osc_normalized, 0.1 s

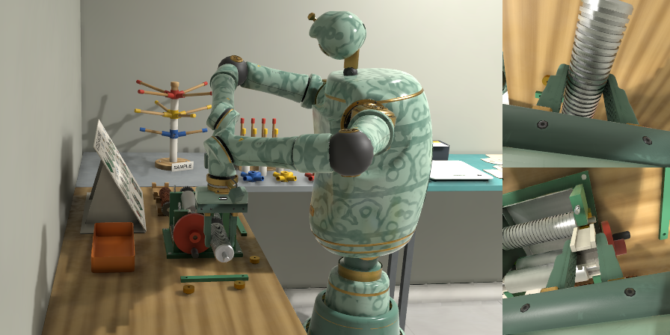R 415 29 174, 0 0 -100, -9 100 0, 24. L 428 371 170, 0 -1 -100, 100 10 0, 41. Base. Camera 504 1817 708, -9 -97 -25, -100 8 5

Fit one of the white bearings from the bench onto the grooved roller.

[0.000, 0.000, 0.000, 0.000, 0.000, 0.000, 0.79, 0.000, 0.000, 0.000, 0.000, 0.000, 0.000, 0.50, 0.000, 0.000, 0.000]
